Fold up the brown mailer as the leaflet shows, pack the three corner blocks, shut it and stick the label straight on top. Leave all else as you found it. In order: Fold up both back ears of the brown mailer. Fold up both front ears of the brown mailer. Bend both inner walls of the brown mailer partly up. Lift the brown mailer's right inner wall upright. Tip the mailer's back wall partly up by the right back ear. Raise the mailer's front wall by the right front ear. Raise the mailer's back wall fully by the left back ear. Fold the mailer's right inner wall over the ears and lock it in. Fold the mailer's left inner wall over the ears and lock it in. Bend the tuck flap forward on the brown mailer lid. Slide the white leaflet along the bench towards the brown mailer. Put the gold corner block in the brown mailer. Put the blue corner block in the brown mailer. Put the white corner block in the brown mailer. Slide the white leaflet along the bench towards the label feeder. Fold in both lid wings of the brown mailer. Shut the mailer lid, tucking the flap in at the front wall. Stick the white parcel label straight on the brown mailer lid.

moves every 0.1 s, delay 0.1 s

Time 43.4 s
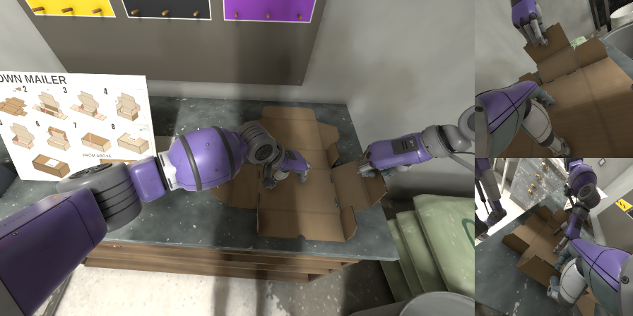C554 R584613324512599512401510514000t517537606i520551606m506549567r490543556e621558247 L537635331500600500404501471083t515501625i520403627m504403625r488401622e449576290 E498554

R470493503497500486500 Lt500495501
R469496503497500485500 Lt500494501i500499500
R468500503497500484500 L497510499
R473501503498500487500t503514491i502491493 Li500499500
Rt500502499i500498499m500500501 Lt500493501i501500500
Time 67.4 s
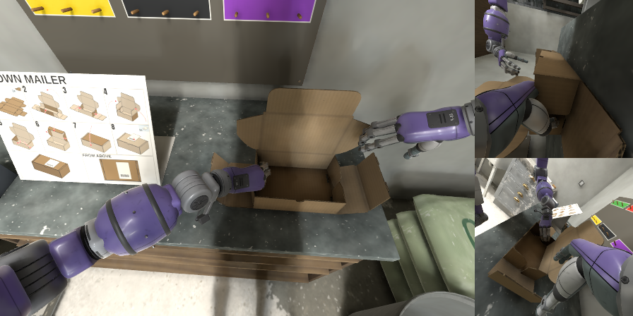C554 R589597330492596525402489514089t516498626i521600626m504602625r488599622e622556245 L514632335523567571403522511000t514455622i521445624m504443624r487441622e421590262 E498554

R519503502502499503500t500494498i500499499m500496500r500495500
R518506501502499504500t500500499i500499499m500495500r500495500
R516508501502500505500i500497500m500495500r500495500
R515511500502500505500t500503500i500497500m500495500r500495500
R513514499503500506500t500504500i500496500m500495500r500495500
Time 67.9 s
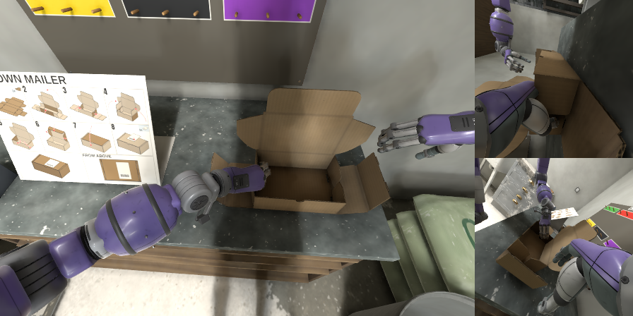C554 R599599331486595529402481512080t515499625i521594626m504594625r488593621e621559246 L514632335523567571403522511000t514455622i521445624m504443624r487441622e421590262 E498554

R511517499503501507500m500495500r500495500
R510521499504501508500t500506500i500494500m500495500r500495500
R507528499504501510500t500503500i500496500m500495500r500495500
R502535500504501512500t500503500i500496500m500495500r500496500
R492536501504501513500t500503500i500496500m500495500
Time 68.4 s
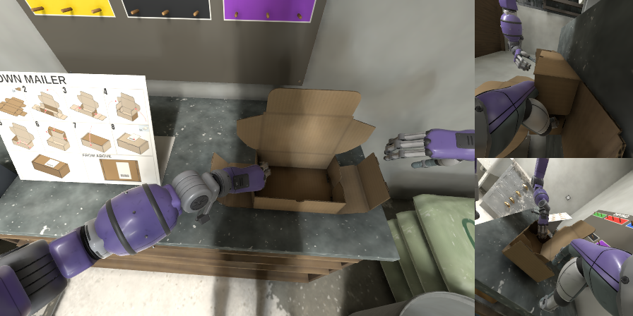C554 R604608330473590535406467511067t515505625i521587626m504587625r488585621e617566246 L514632335523567571403522511000t514455622i521445624m504443624r487441622e421590262 E498554

R483530501503501512500t500503500i500496500
R476521502502501510500t500503500i500497500e487516502
R473512502501500508500t500504500 Lt512472484i499522488r500506498
R472505502501500506500t500501500
R470503502501500505500t500507500i500496500m500498500
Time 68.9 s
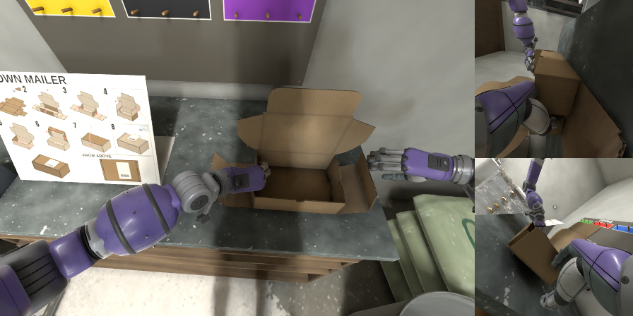C554 R596621331457581540414449510059t515508625i521582626m504582625r488583621e609576249 L514632335523567571403522511000t514455622i521445624m504443624r487441623e421590262 E498554

R470500502500500503500t500513499i500492499m500496499
R470499502500500502500t501514498m500496499
R470497502500500500500t500497500i501504500m500502500
R470496502501501497500i501508501
R471496502505503493500i501509501e500503483
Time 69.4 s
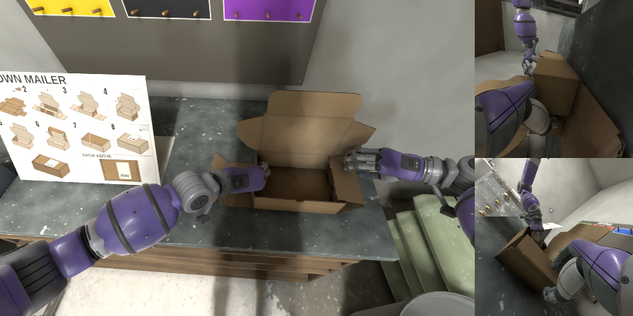C554 R579621332452578540418444510041t516521624i520576625m504579625r488583621e605582245 L514632335523567571403522511000t515455622i521445624m504443624r487441622e421590262 E498554

R471498501509505491500t500498500i501503500m500499500r500497500e500503477
R478501500510506490500t500501500i501500500
R484504499509506490500t500508500i500497500r500496500
R492505500506504491500t501522497i499488499m500495499r500497500
R497507500504502492500t503535491i499480497m500491498
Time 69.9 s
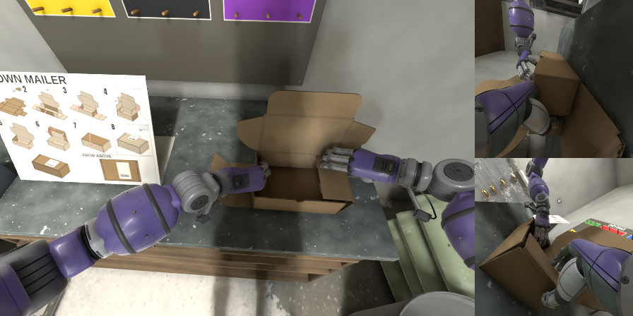C554 R567620332468578554411456511054t514513625i522584626m504580625r488580622e605583235 L514632335523567571403522511000t515456622i521445624m504443624r487441622e421590262 E498554

R500508500503501493500t504537488i499477496m500490498
R499508499503501493500t504526491i500484497m500494499
R499509499502501494500t505523491i500482495m500490498r500494500 Li499523487m500508497r501503499
R499509500501500494500t504514496i500486496m500492499r500489500
R500510500501500494500t503511498i500488497r500489500
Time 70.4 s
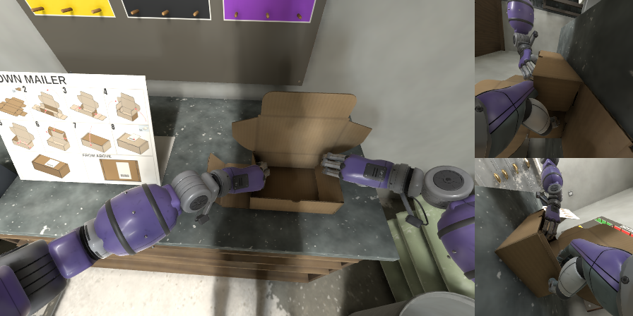C554 R567624332481578560406468512012t514540619i521565623m504569623r488577622e605583232 L514632335523567571403522511000t516455621i521444625m503444624r487444622e421590262 E498554

R500511499500500494500t504513497i499487497m500495500 Lt510473484i499525486m501507496
R501514500500499495500t504511496r500497500
R502516500499497496500t505516493i499483494m500492498r500497500
R503517500498496497500t506522489i500484495
R503516500498495497500t506522489i500483494m501491497r500494498
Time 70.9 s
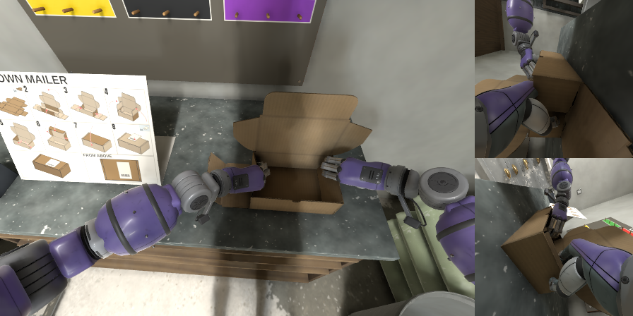C554 R568626333486577562404475509009t513542620i520565624m504565624r488566622e606582232 L514633335523567571403522511000t516455621i521444625m503443624r488443622e422590263 E498554

R503516500498495498500t507522489
R503517499498495498500i501483494m501490497
R503517499 Lt509474485
R502517499497498498500
R501517499
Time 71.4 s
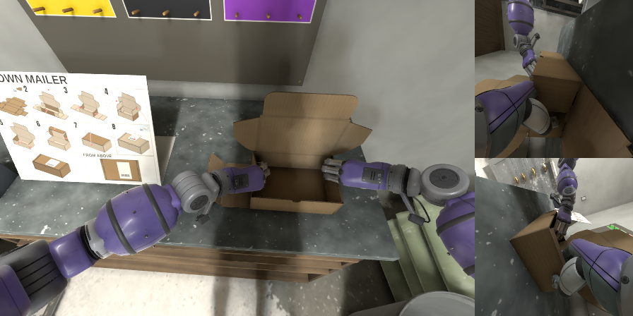C554 R569627333484577561402478502002t510548617i521563624m504565624r487567622e606582234 L514633335523567571403522511000t516455621i521444625m503443624r488443622e422590263 E498554

hold
hold
R500516498505501499500t508511496i499487496m500492498r501495499
R500518497512503499500t507506499i499490497m500494498r501496499
R500518497515504499500t507503501i499492499m500495499
